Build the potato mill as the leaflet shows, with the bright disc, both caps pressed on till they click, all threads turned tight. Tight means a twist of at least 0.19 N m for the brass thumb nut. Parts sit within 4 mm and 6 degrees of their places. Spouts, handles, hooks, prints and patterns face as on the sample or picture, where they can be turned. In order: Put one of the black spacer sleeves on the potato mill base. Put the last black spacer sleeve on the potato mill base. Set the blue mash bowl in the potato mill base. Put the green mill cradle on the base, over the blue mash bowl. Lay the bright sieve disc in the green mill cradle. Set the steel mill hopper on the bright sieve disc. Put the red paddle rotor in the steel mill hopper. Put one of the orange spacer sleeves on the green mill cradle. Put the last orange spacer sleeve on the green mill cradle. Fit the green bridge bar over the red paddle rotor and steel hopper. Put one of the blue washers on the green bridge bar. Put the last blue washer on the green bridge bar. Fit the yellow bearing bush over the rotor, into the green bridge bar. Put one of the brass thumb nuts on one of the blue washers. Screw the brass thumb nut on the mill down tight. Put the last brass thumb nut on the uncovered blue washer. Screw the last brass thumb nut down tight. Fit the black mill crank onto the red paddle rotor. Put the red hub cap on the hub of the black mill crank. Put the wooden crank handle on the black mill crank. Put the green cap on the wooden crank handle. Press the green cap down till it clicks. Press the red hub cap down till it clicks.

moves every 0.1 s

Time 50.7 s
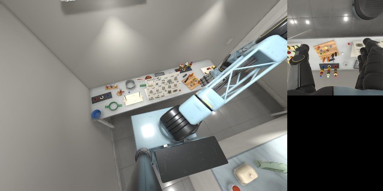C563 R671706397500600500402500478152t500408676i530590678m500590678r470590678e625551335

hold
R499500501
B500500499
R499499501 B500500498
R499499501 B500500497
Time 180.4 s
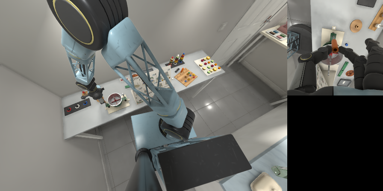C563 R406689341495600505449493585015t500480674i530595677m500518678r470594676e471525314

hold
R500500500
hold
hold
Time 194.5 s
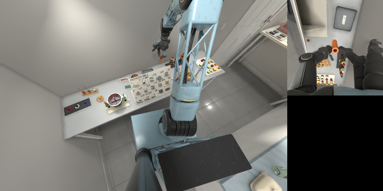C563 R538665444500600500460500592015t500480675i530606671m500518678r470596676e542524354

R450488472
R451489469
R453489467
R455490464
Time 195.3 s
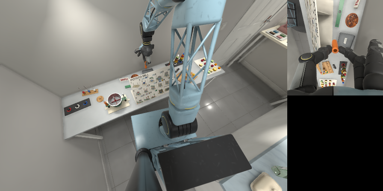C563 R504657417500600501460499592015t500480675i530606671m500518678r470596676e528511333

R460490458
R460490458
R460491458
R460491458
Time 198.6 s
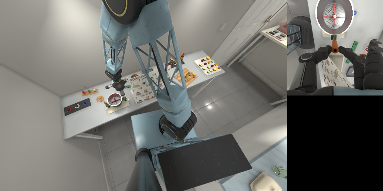C563 R448690359497600504460495592015t500480676i530606671m500518678r470595676e493518325

hold
R500500500
hold
hold
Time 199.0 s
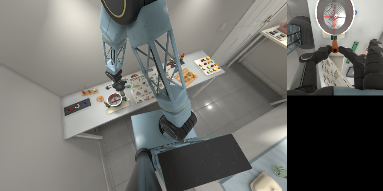C563 R448690359497600504460495591015t500480676i530606671m500518678r470595677e492518325

R500508500
R500517500
R500526500
R500529501
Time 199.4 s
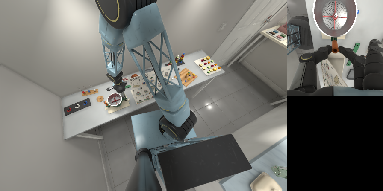C563 R448698359497600504460495591015t500480676i530606671m500518678r470595677e488521328

R501529500
R501527500
R500521500
R500514500
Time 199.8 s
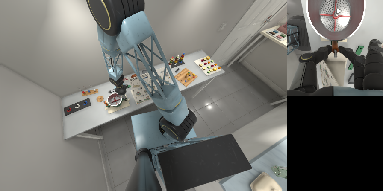C563 R448707359497600504460495592015t500480676i530606671m500518678r470595677e480529333

R500506500
hold
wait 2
Rt500504498i500501499m500492497
Rt500499500i500501500m500499500
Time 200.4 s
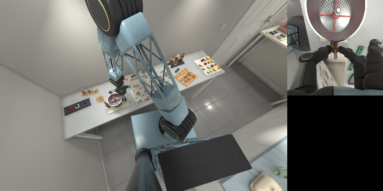C563 R448708359497600504460495591015t500480676i530606672m500518678r470595677e479530334

Rm500501500
Ri500501499
Rt500499500m500501500
Rt500498500i500499501
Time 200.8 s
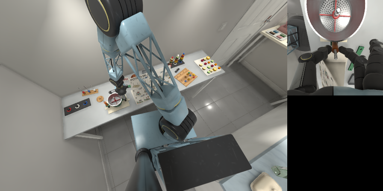C563 R448708359497600504460495591018t500478676i530606671m500520678r470595677e479530334

Rt500494500m500505500r500502499
Rt500494500i500510493m500507500r500515491
Ri500514490m500505500r500517491
Rt500498500i500511492m500502500r500517490
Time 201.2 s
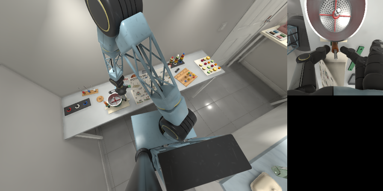C563 R448709359497600504460495591030t500473676i530614666m500526678r470609669e479530334

Ri500506495r500516489
Ri500505496r500512490
Ri500506494r500511491
Ri500507494r500505496
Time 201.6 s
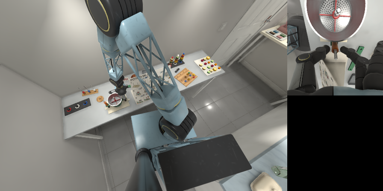C563 R448709359497600504460495591030t500472676i530620661m500526678r470622660e479530334

Ri500504496r500504496
hold
Ri500505496r500503497
R500498500t500499500m500501500r500505496
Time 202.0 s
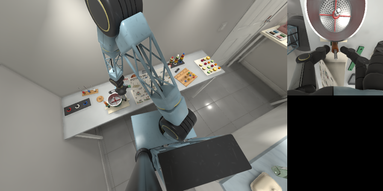C563 R448709359497600504460495591030t500472676i530622659m500526678r470621660e479530334

R500490500t500495500m500505500
R501480501500501500500t500492500i500501499m500508500r500503497
R501467504501506500500t500491500m500509500
R501458508503511499500
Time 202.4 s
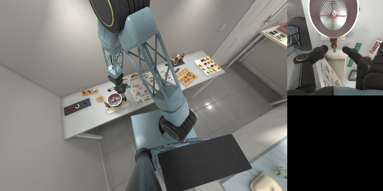C563 R448701360497600505463495593042t500466676i530625657m500532678r470625657e484525330

R500455517503514499500
R501460526503514498500
R502475539503514498500
R503491547503514498500
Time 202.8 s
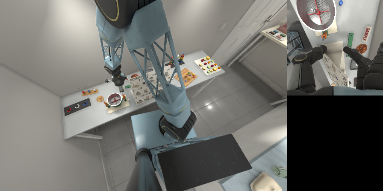C563 R448685372501600510483490598049t500463676i530625657m500535678r470625657e489517321

R502506551503515498500
R504514553504515497500
R507520551504515497500
R511522549504515497500
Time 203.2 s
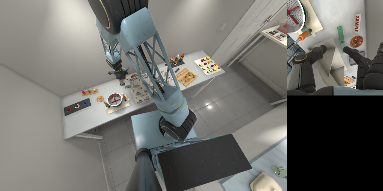C563 R451691393507599513504487599050t500463676i530625657m500536678r470625656e483525329

R517524547504515498500
R523525544504515497500
R529527538504515497500
R533529532503515497500
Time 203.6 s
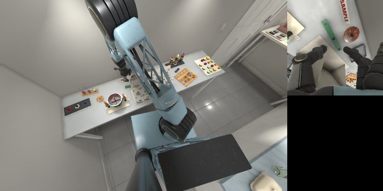C563 R459700408513598514522483596050t500463676i530625657m500536678r470625656e476536339

R534534526503515497500
R531540521503515497500
R522545514503514497500
R514545510503513497500
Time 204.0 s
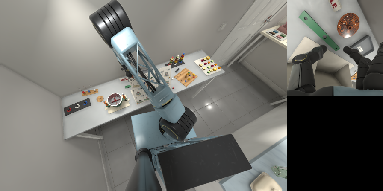C563 R472718417521597514543478588050t500463676i530625657m500536678r470625656e469549348

R507538505502510497500
R503528502502508498500
R501515500501504499500
hold
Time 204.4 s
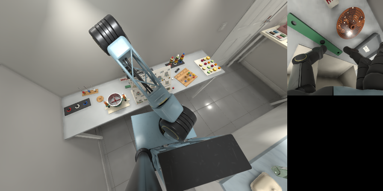C563 R473727418524596513550476583050t500463676i530625657m500536678r470625656e462561352

hold
hold
hold
R500508499
R500516499
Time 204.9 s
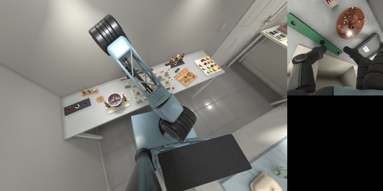C563 R473728418524596513550476583050t500463676i530625657m500536678r470625656e462561352

R500522499
R500520500
R500512499
R498505499
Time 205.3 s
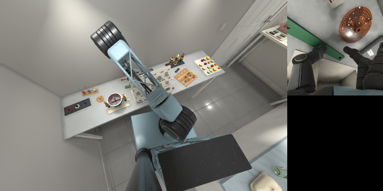C563 R473736418524596513550476583049t500463676i530625657m500536678r470625656e460567354

R492500498t500499500
R487501496
R480501494t500498500
R476500492
